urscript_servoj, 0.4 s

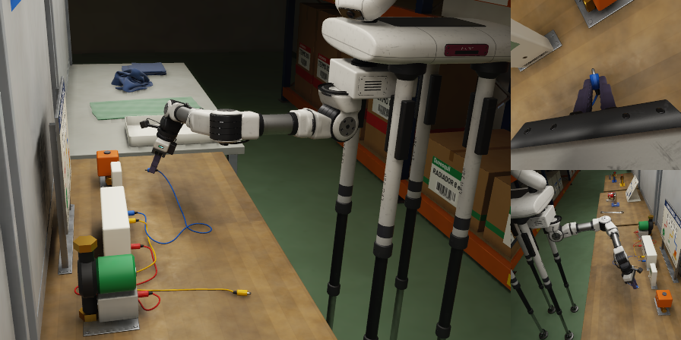R joints -14 94 98 95 -73 -73 -69, 770 -313 79, 34 -10 -93, -27 -96 0, 14. Torso joints 661. Base. Camera 947 1643 848, -25 -90 -37, -97 25 4
servoj([-0.2443, 1.6348, 1.7141, 1.6516, -1.2790, -1.2778, -1.2008])
rq_move(224)
set_torso([0.661])
set_base([0.000, 0.000, 0.0000])

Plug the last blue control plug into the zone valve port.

servoj([0.0324, 1.6002, 1.7119, 1.2682, -1.2810, -1.3434, -1.3257])
rq_move(255)
set_base([0.000, 0.000, -0.0001])
